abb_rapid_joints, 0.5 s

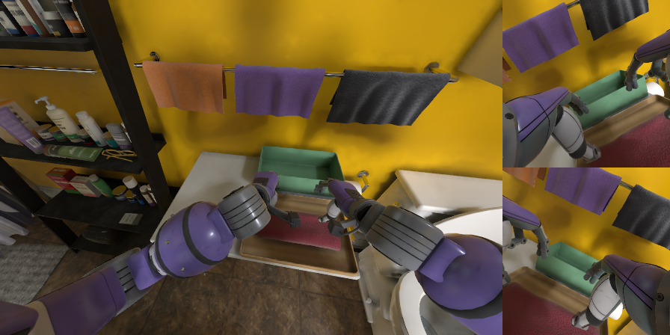R joints 54 56 -48 137 13 -69 71, 465 -139 129, 25 19 -95, 97 0 26, 69, tips 15 7 124, 24 90 126, 6 91 125, -10 40 66. L joints 52 20 -50 128 -4 -89 58, 468 -3 129, 25 -19 -95, -97 0 -25, 69, tips 15 -6 124, 24 -88 126, 7 -92 126, -10 -40 66. Torso joints 410. Base. Head 9 45. Camera 174 13 533, 70 11 -70, 16 -99 0
T_ROB_R: MoveAbsJ [53.6,55.8,-48.0,136.5,13.3,-69.2,71.0], vmax, fine, tool0;
T_ROB_R: g_MoveTo 68.8;
T_ROB_R: Set_thumb [15.1,6.6,124.4];
T_ROB_R: Set_index [23.6,90.0,125.6];
T_ROB_R: Set_middle [6.3,90.9,125.4];
T_ROB_R: Set_ring [-10.1,39.9,65.6];
T_ROB_L: MoveAbsJ [51.9,19.7,-49.9,128.2,-4.3,-88.8,58.0], vmax, fine, tool0;
T_ROB_L: g_MoveTo 69.1;
T_ROB_L: Set_thumb [14.8,-6.0,124.4];
T_ROB_L: Set_index [23.7,-88.0,125.7];
T_ROB_L: Set_middle [6.7,-92.2,125.5];
T_ROB_L: Set_ring [-9.9,-40.1,66.0];
Set_torso [410.0];
Set_base [0.0,0.0,0.0];
Set_head [9.2,44.6];

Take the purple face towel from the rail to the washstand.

T_ROB_R: MoveAbsJ [55.3,49.0,-48.6,136.2,-6.3,-69.3,70.4], vmax, fine, tool0;
T_ROB_R: g_MoveTo 40.5;
T_ROB_R: Set_thumb [15.1,20.1,124.5];
T_ROB_R: Set_index [23.5,74.5,125.7];
T_ROB_R: Set_middle [6.3,75.0,125.5];
T_ROB_R: Set_ring [-10.1,39.9,65.7];
T_ROB_L: MoveAbsJ [54.0,26.1,-49.9,131.1,-15.6,-79.1,58.7], vmax, fine, tool0;
T_ROB_L: g_MoveTo 40.4;
T_ROB_L: Set_thumb [14.7,-20.0,124.5];
T_ROB_L: Set_index [23.7,-73.8,125.7];
T_ROB_L: Set_middle [6.6,-74.9,125.6];
T_ROB_L: Set_ring [-9.9,-40.2,65.8];
Set_base [-0.1,0.2,0.0];
Set_head [9.3,44.6];
